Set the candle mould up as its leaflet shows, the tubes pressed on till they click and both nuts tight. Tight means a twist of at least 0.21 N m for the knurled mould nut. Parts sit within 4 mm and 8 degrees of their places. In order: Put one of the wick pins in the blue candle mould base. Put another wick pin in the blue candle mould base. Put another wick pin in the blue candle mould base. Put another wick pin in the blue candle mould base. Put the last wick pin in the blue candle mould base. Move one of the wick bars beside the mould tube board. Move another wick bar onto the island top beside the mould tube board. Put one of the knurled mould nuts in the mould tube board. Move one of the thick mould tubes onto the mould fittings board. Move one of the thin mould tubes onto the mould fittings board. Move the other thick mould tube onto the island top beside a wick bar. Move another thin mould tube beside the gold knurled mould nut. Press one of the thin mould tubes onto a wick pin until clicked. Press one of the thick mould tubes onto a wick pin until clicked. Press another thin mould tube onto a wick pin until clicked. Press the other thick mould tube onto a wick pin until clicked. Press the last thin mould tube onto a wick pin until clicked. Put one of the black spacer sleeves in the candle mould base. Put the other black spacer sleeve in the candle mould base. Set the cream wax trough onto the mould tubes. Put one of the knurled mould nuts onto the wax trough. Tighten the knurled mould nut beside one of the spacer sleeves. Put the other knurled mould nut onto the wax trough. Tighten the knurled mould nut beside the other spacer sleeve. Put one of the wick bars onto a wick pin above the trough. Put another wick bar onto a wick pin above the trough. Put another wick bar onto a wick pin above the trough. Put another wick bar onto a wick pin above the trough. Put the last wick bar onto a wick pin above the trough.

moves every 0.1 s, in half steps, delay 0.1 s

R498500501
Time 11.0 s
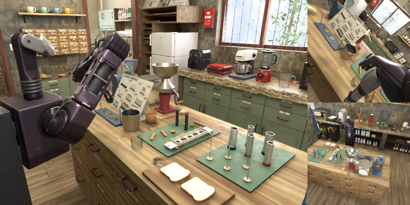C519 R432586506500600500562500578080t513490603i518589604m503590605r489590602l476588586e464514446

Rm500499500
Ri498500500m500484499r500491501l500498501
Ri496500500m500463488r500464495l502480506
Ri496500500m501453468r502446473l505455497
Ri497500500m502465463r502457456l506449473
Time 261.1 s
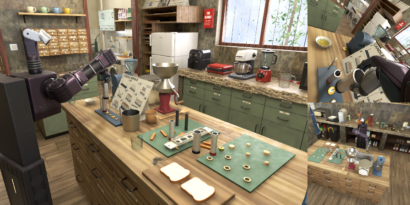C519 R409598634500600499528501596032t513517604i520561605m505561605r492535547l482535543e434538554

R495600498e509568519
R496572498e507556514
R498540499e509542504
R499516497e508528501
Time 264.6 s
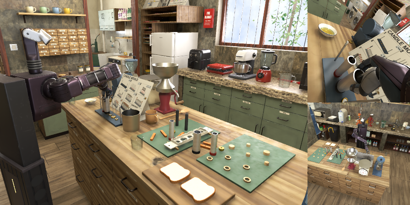C519 R410624633498600500528500596032t512516604i520561605m505561605r491536547l482535543e439556557

Rt504535487m500483494
hold
hold
R496502498
R496506498
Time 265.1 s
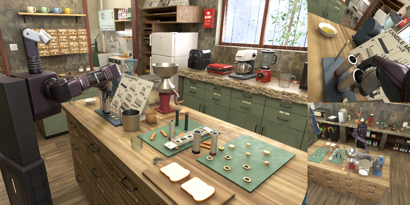C519 R410625634498600500528500596032t512516604i520561605m506561605r491536547l482535543e438557557

R496510498
R498514499
R498516499
R498520499t505535486
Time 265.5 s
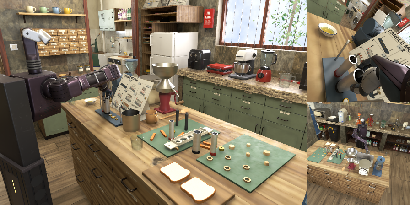C519 R410625634498600501528500596032t512516604i520561605m506561605r491536547l482535543e438558557

R498524499
R498528499498500499500
R499530497
R499532497
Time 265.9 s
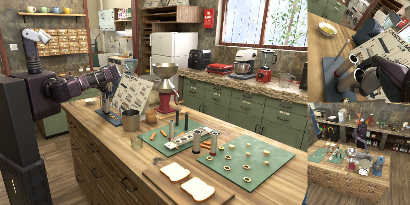C519 R410626634498600502528499596032t512516604i520560605m506560605r491536547l482535543e438558557

hold
R496518498
R496508498
R496504498
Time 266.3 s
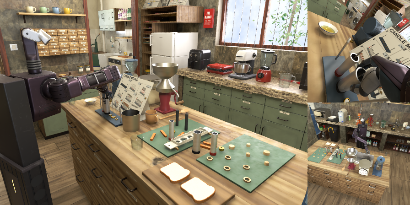C519 R410627634498600501528499596032t512516604i521560605m506561605r491536547l482535543e438560557

R496500498
R496498498
hold
hold
Rt502524493i498488497m499489496
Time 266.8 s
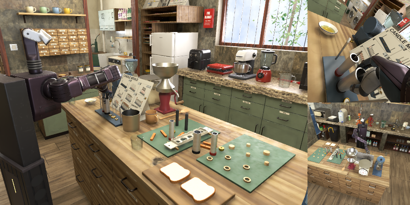C519 R410627634498600501528500596032t512516604i521561605m505561605r491536547l482535543e439559557

R496498498t500506499i500497499m500497499
R496496498t500498500i500501500m500501500
R498490499t500496500i500503500m501503500
R498466499t501493499i500505500m500505500r500500501l500500501e500474496
R498438499t501496500i499506500m500505500r500498503l500498502e499458493
R500404496t501499500i499503500m500502500r500499502l501497503e500438485
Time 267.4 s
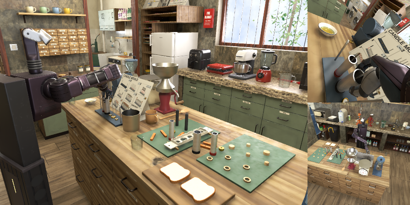C519 R410623634498600501528500596042t512511604i521565605m506565605r491536548l482535543e439557557

R507388488500502500500t500502500i499499500r500499505l500499503
R538406462t500503500m500499500l500500502
R571444433498504499500l500500501
R595478413498504499500r500500502l500500501e568484403
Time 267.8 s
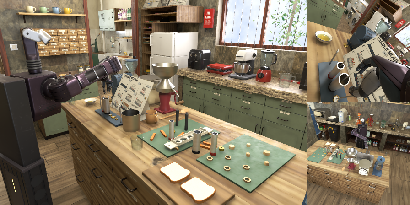C519 R414605629498600501529500596042t513512604i520566605m506566605r491534553l481534547e441546551

R602500407498504499500r500500502l500500501e567496396
R602510407500504500500l501500501e561504391
R600512406498504499500l501500501
R599510408498506499500r500499501l501500501
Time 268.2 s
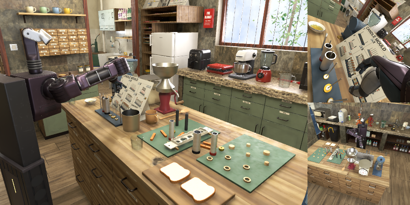C519 R434605611498600501532500595041t513512604i520565605m506566605r491534555l482533548e454544531

R600512406l500500501
R602512407498504499500l500500501
R600512406498504499500l500500501e518526388
R599510408499506497500e510526393
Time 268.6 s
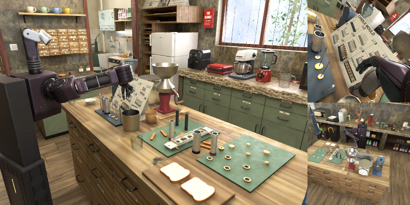C519 R454607593499600500535500594041t513512604i520565605m506566605r491534556l482533549e461549509

R599510408e503532394
R601510409498506499500e497536403
R601510409e492536414
R602510407500506500500e488532423
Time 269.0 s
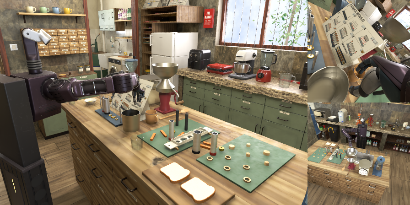C519 R474609575499600500538500592041t513512604i520565605m506566605r491533556l482533550e462555489

R601510409
R601510409499504497500
R601512409499504497500
R601512409499506497500
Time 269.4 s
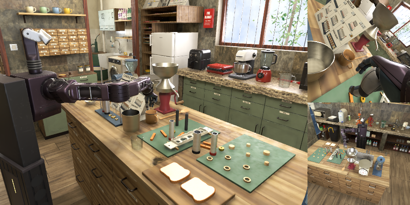C519 R497612554499600500541500591041t513512604i520565605m506566605r491533556l482533550e459563473

R601510409498506499500
R597508412
R591508417499504497500
R573506434
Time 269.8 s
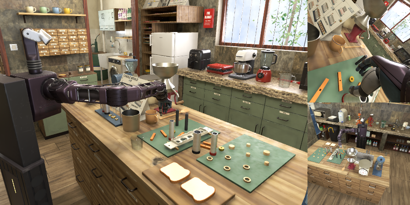C519 R514613539499600500543500590041t513512604i520565605m506566605r491533556l482533550e458565471

R551506453
R526502474498502499500
R511500490
hold
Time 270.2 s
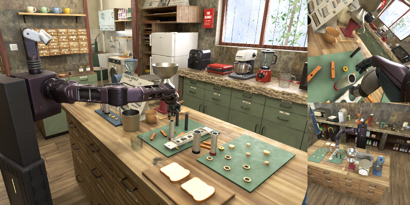C519 R523615530500600500545500589041t513512604i520565605m506566605r491533556l482533550e459565473

hold
hold
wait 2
R499522508
R499546517501500498500e506500520
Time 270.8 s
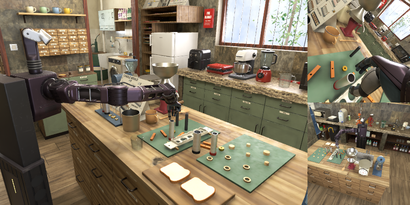C519 R524615530500600500545500589041t513512604i520565605m506566605r491533556l482533550e459565473

R500558515
R499552508
R497534501
hold
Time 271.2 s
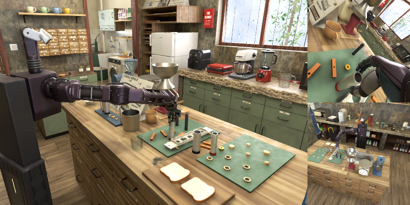C519 R524625532500600500545500589041t513512604i520565605m506566605r491533556l482533550e460566476

hold
R496498500
hold
Rt500505500i500495500m500495500
hold
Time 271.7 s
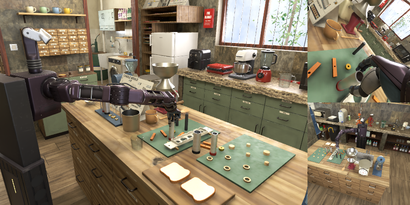C519 R524626532501600500545500589040t513513604i520565605m506566605r491533556l482533550e460566477

Rm500495500
Rt500504500i500496500m500495500
Ri500496500m500495500
Rt500503500i500496500m500495500
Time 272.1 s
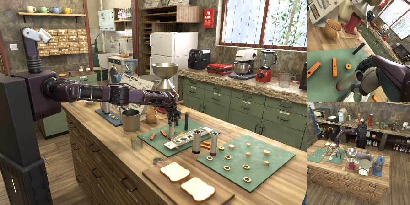C519 R524626532501600500545500589028t513518604i520559605m505559605r491533556l482533550e460566477

Rt500503500i500496500m500495500
Rt500499500i500501500m500497500
Rt501512498i499495499m500495498r500500499
Rt502526492i499489497m499489495r500500497l500500498
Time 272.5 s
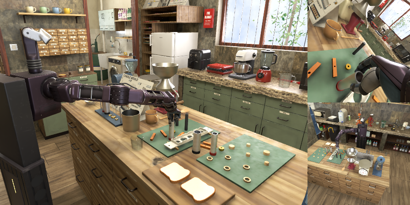C519 R524626532501600500545500589026t513518604i520557605m506556606r491533556l482533550e460566477

Rt503530489i498486496m499487494l501500498
Rm499487494
Rt503529488i498484495m500484493r500500498l501501498
Rt503529488i498483494r500500498
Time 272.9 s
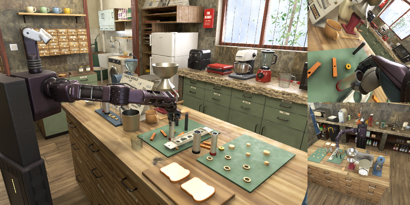C519 R524626532501600500545500589022t513522604i520557605m505555605r491533553l482533548e460566477

Rt502529488r500500498l500500498
Rt502530487m499483492r500500498l500500498
Rt503531487i497483494r500500498
R497492501t503532486r500501498l500500498
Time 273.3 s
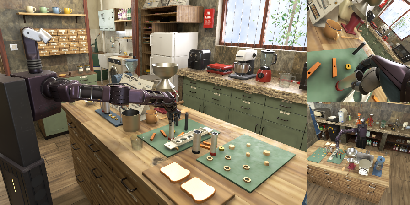C519 R524626532501600500545500589021t513522604i521556605m506555605r492533550l482534545e460566477

R497466501i497482494m498482492r500501498
R494434504t504533486l500501499
R480404515
R461390529
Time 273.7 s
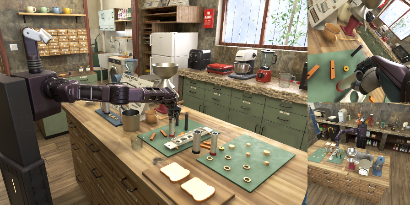C519 R524618533501600500545500589021t513522604i521556605m504555605r492534548l482535543e460565475

R436404551t504533485r500501499l500500499
R415428570
R400452583
R394462589e501482512
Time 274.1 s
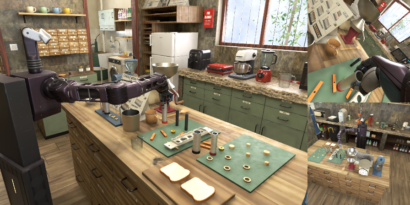C519 R512601543501600500545500589021t513522604i521556605m504554605r492535547l481535543e459562472

R391468590e506476522
R392468588e506468531
R394470587
R394470587
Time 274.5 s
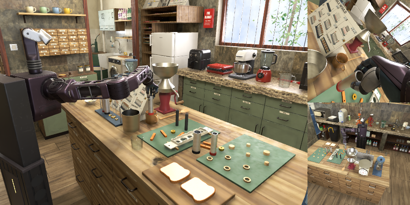C519 R491595560501600500545500589021t513522604i521556605m504554605r492535547l481535543e459558475

R394470589501498503500
R394470589e504450571
R392468588e498444580
R393468586
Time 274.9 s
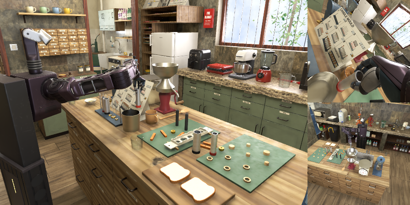C519 R471590578500600500545500590021t513522604i521556605m503555605r492535547l481535543e461549487

R392468588
R394470587t502533485i497482493r500501499
R394470587e469448602
R394470587e459450604
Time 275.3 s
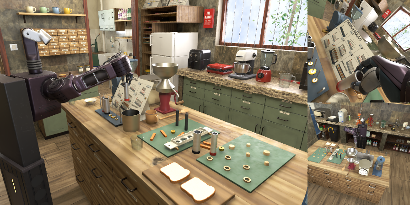C519 R451584595500600500545500590021t513522604i521556605m503555605r492536547l481535542e459539506

R393468586e450454605
R392470588e442464603
R393474586e436472601
R399490582e434484596
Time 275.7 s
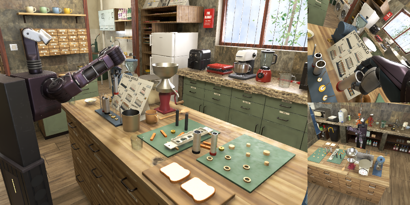C519 R431578612500600500545500589020t512522604i521555605m503555605r492536547l481535542e449530526

R421536561e455506578
R450588539e478532560
R478622516e501550542
R492636503e509560534
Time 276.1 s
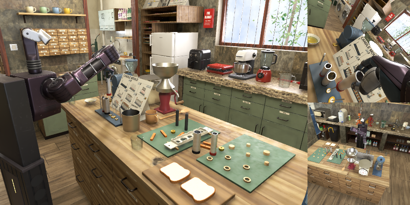C519 R417588624500600500545500589020t512522604i521555605m503555605r492536547l481535542e440530542

R496632498e511564529
R496624498e508564527
R495600498500500500500
R497572497
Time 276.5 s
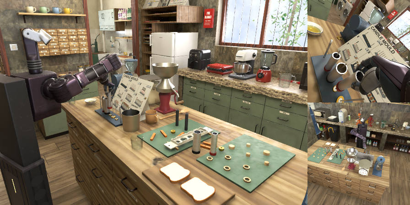C519 R417613624500600500544500590020t512522604i521555605m503555605r492536547l481535542e441542549

R496538498
R498516499
hold
hold
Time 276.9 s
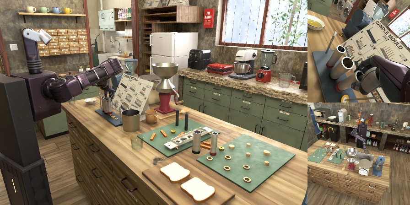C519 R417621624500600500544500590020t511522604i521555605m503555605r492536547l481535542e442549551

Rt505533486i496481493m501482491
hold
hold
R496500498
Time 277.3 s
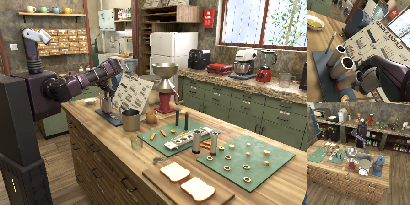C519 R417621624500600500545500590021t513521604i519556605m505555605r492536547l481535542e442549551

R496504498502500501500t503534485i499481493m499483492
R496508498
R497510497503500499500
R497510497
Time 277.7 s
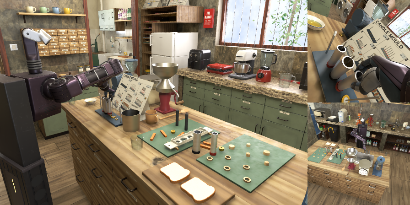C519 R417622624499600501545500590021t512521604i521555605m506555606r492536547l481535542e442549551

R496508498
R497508501
R498510499
R498508499
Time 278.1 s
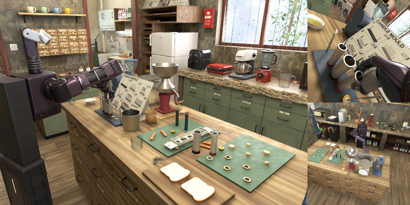C519 R417624623500600501545499590021t511521604i521555605m506555606r492536547l481535542e442551551

Rt506534485
hold
hold
R496502500
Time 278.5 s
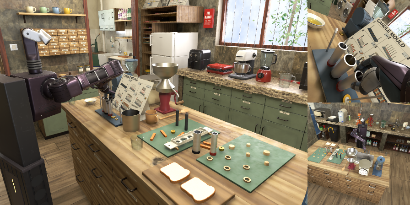C519 R417625623500600501545499590021t512521604i521555605m506555606r492536547l481535542e443552551

R496506500
R496510500
R496514498
R496518498
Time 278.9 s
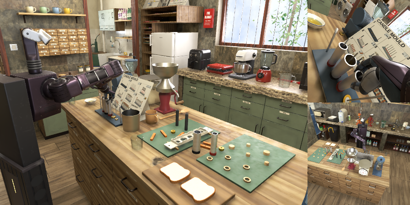C519 R417625623500600502545498589021t512521604i521555605m506555605r492536547l481535542e442552552

R498522499
R498526499
R498528499
R496528500t505534485i496484494
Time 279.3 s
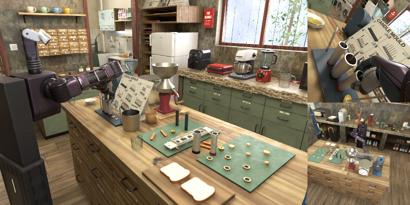C519 R417626624500600503545498589021t512521604i521554605m505555605r492536547l481535542e443553552

R496532500
R496526498
R496518498e496502505
R496510498
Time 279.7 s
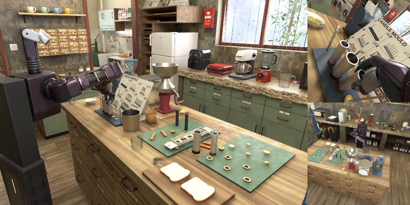C519 R417627624501600503545497589021t511521604i520555605m505555605r492536547l481535542e442554552

R496506498
R496502498
R496500498
hold
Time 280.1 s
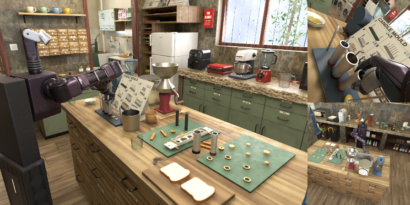C519 R417627624500600502545498590021t511521604i520555605m505555605r492536547l481535542e442553552

hold
Rt503523492i499489497m500488495
R496500498t501506499i500497499m500497499
R496498498t500498500i500501500m500501500
R496492498t500496500i499504500m500503500
R496470498t500493500i499506500m500506500r500500501l500500501
R496440500t501491500i499511500m500510500r500499503l501498502
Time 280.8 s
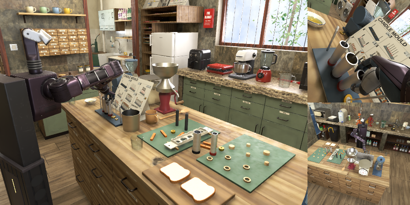C519 R417626623500600501545499590027t511518604i520558605m505558606r492536547l481535542e442553552

R496410500t501495500i500508500r500497504l500499503
R498396499498500499500i500503500m500504500r500499505l501498504e494434478
R498404499t501501500l500499505e491440481
R497424501497500501500r500500502e491454485
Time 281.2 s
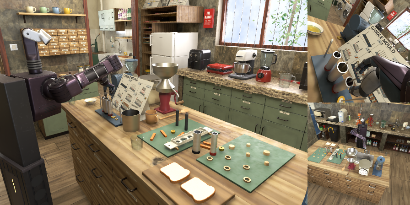C519 R417609623500600501545499590042t512512604i520566605m505567606r492534551l482533546e442544549

R496458500497500501500r500500502
R497482501
Rr500500502l501500501
hold
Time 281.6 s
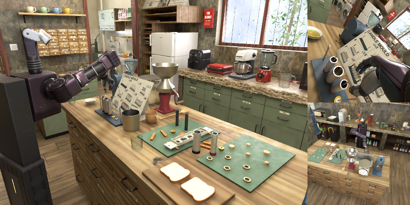C519 R417602623500600500545500589041t512513604i520566605m505566606r492534554l482532549e441538547

hold
Rr500500501 B499497499
B497488497
B494476495
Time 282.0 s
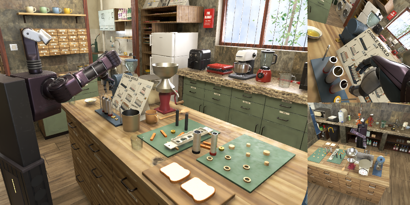C519 R417602623500600500545500589041t512513604i520566605m505566606r492534555l482532550e441538546

B492464493
B489454490
B487447489
B486444488
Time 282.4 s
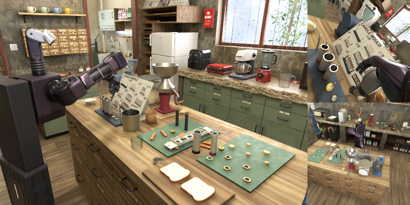C519 R434602606500600500547500588041t512513604i520566605m505566606r492534555l482532550e456538528

B487445488
B488449488
R495500502 B489455490
B491465493
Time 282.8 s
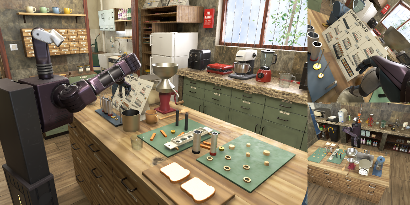C519 R452602588499600500550500587041t512513604i520566605m505566606r492534555l482532550e469538513

B494477495
B498490498
hold
hold
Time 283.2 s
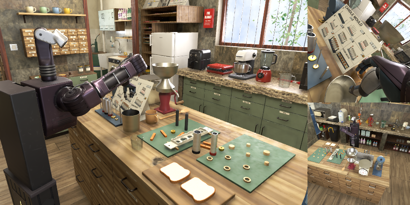C519 R458602580500600500551500586041t512513604i520566605m505566606r492534555l482532550e476538503

hold
hold
hold
hold
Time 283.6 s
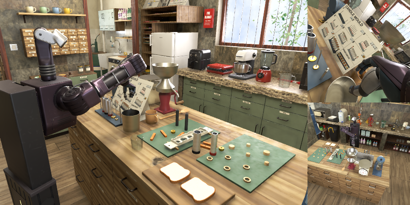C519 R458602581499600500551500586041t512513604i520566605m505566606r492534555l482532550e476538503

hold
R519502483500506500500t500495500i500505500m500504500
R546506461500514500500
R573510439500522500500
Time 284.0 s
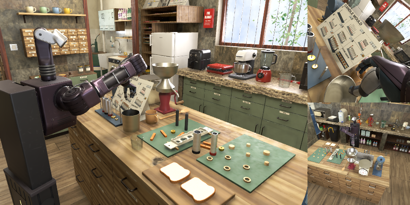C519 R460602579500600500553500585045t512511604i520568605m505568606r492534555l482532550e477538502

R585512426500526500500e539500431
R596514419500528500500
R596514419500528500500
R598516420499528497500
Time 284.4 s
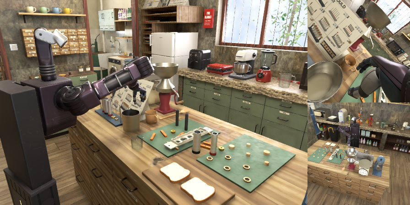C519 R478605565499600500567500575049t512508604i520570605m505570606r492534555l482532550e485539489

R598516420499530497500e536532417
R598514420498530499500
R599514418498530499500
R597514418498528499500
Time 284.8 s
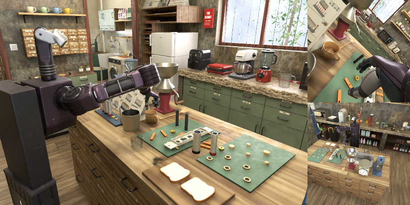C519 R498608549499600500580500560050t512508604i520570605m505570606r492534555l482532550e492544472

R599516418501530498500
R599516418501530498500
R599514418498530499500
R598512420498530499500
